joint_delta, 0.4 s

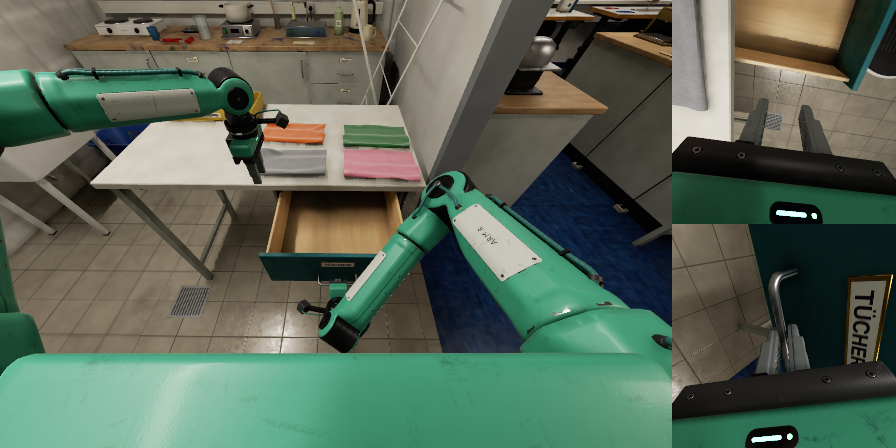R joints 76 1 -136 117 -164 98 51, 415 -5 716, 78 0 -63, 63 0 78, 10. L joints 108 40 -110 96 103 -80 -38, 618 211 987, 0 0 -100, -100 1 0, 36. Torso joints 601. Base. Head 0 52. Camera 132 2 1385, 62 0 -79, 0 -100 0

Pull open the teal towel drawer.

R490495499511501518506490 L500500500501500500501500 B500500500 E500500
